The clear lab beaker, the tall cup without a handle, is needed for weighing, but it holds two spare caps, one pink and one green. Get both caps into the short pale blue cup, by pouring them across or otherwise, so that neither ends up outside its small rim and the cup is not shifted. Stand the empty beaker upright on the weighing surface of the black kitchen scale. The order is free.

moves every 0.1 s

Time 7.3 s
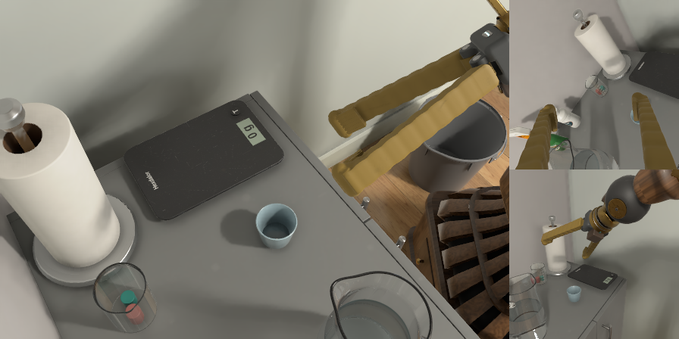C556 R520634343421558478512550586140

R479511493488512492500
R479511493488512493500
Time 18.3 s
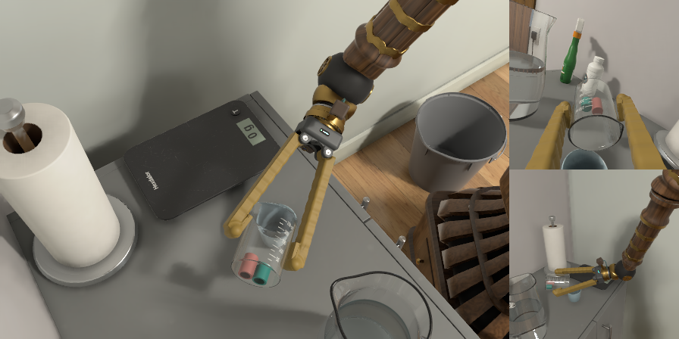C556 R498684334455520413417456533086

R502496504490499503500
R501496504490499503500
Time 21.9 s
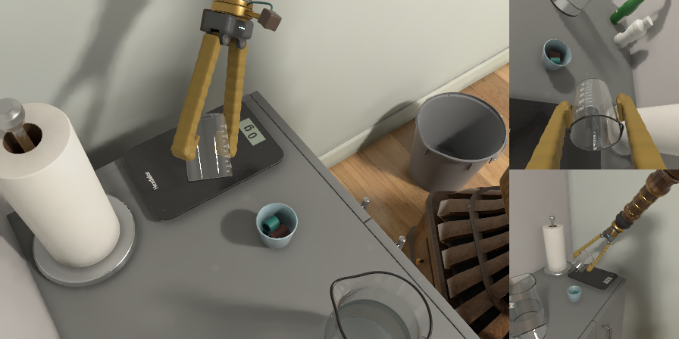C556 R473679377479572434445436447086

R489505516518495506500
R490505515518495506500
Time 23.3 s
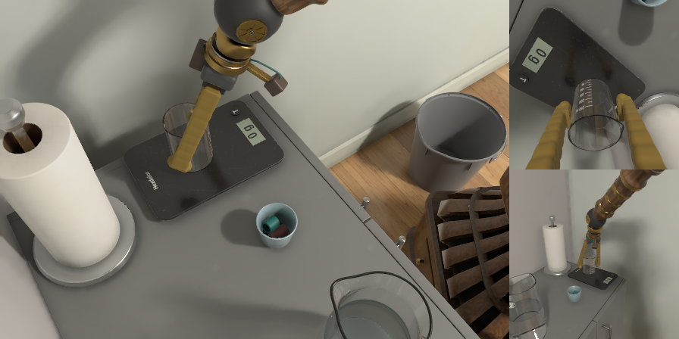C556 R464691391463593504481497402086

R499512501
R500510500502499501500
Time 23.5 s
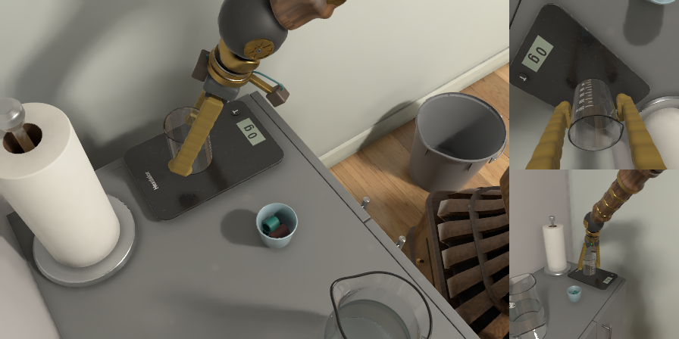C556 R464694391462592507481500402086

R501507500500500500500
R501503500
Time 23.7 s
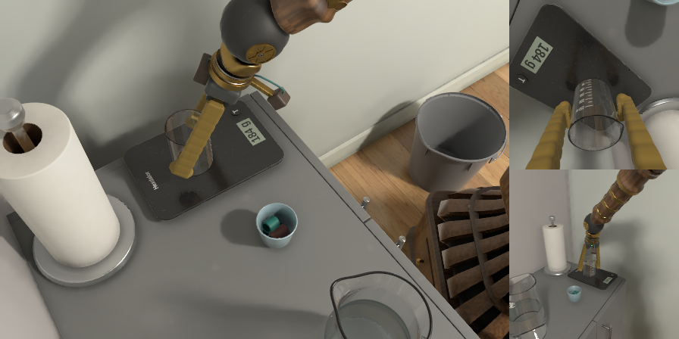C556 R464695391462592507481500402086

R500502500
hold
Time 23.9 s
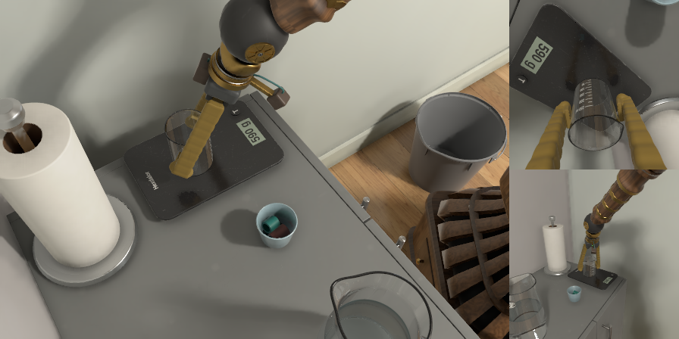C556 R464695391462592507481500402086

hold
R500502500500500500517
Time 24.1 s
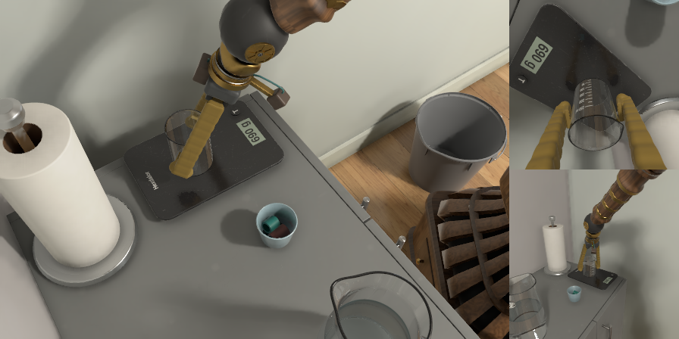C556 R464695391462592507481500402086

hold
hold
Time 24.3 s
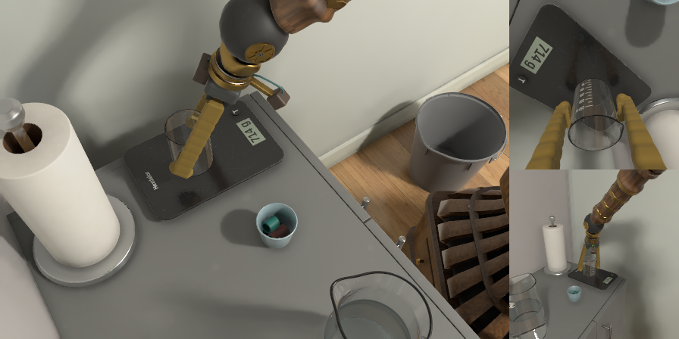C556 R464695391462592507481500402086

hold
hold
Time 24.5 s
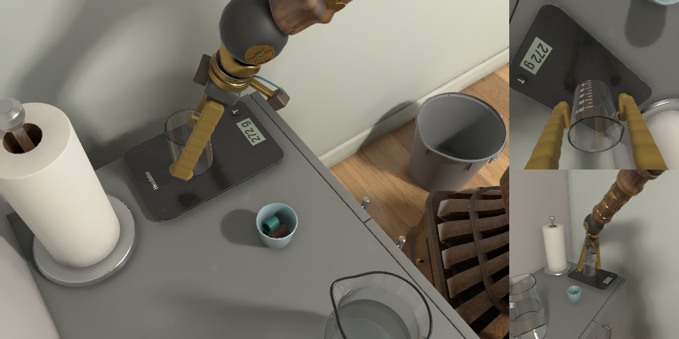C556 R464696391462592507481500402096

hold
hold
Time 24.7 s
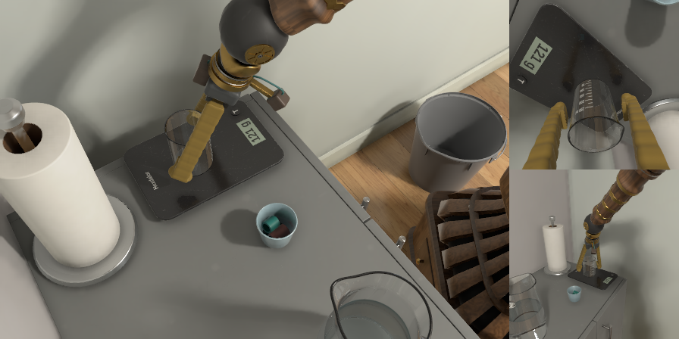C556 R464696391462592507481500402103

hold
R501496500500500500537
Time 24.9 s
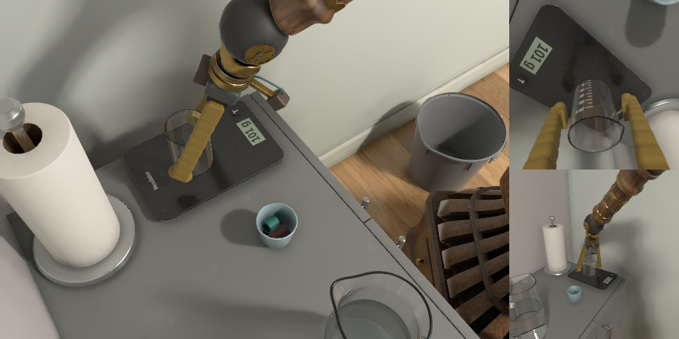C556 R464696391462592507481500402103

R503491499
R507481499
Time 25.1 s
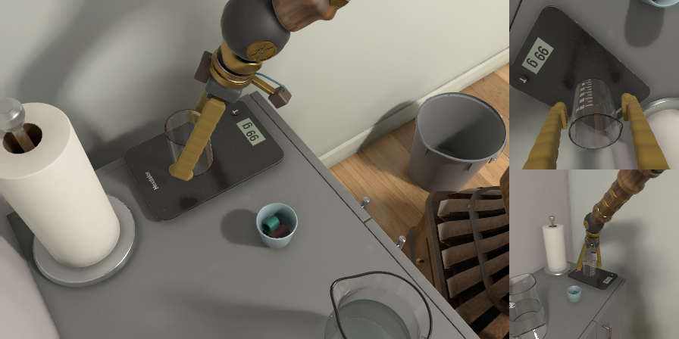C556 R465693391462592507481500402103

R511470498
R514462497
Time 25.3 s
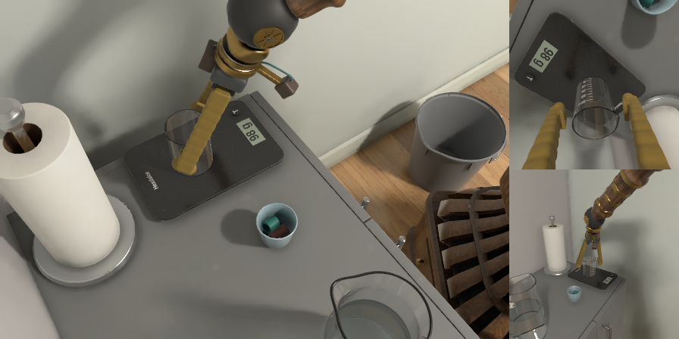C556 R467686391461592507481500402111

R515458497
R514459498
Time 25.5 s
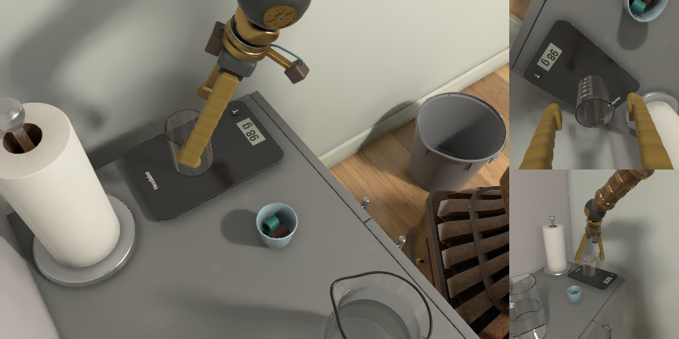C556 R471677390461592507481500402128

R513459498
R510466498
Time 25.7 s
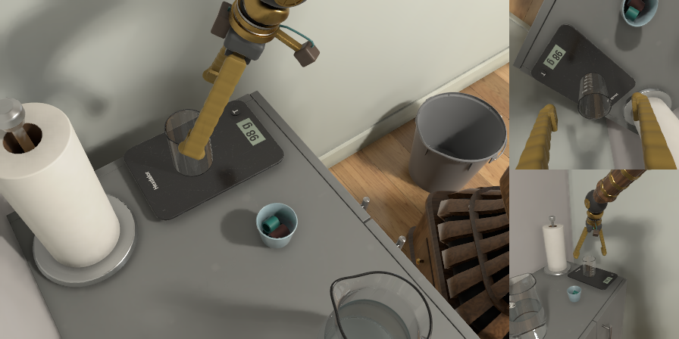C556 R473668390461592507481500402140

R507475499
R504487500
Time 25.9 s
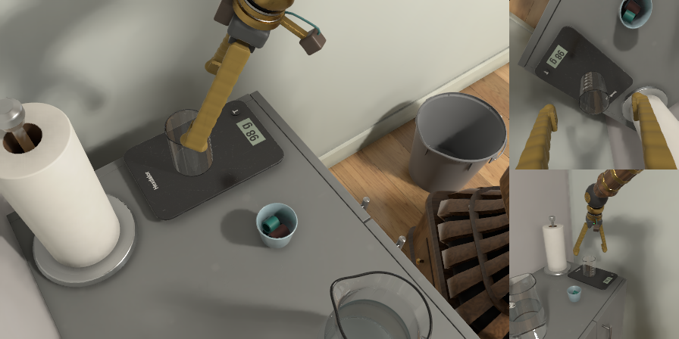C556 R475664389461592507481500402140

hold
R500500500
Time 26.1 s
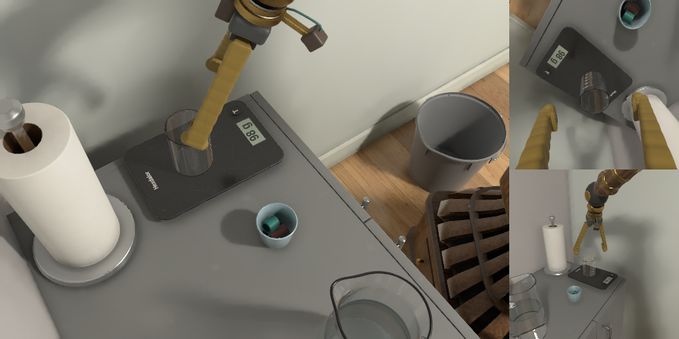C556 R475663389462592507481500402140

hold
hold
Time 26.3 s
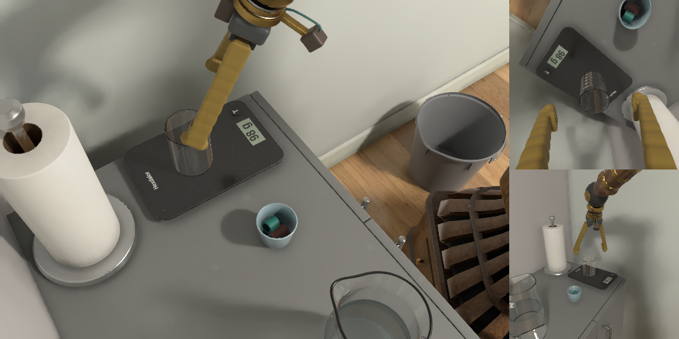C556 R475663389462592507481500402140

hold
hold
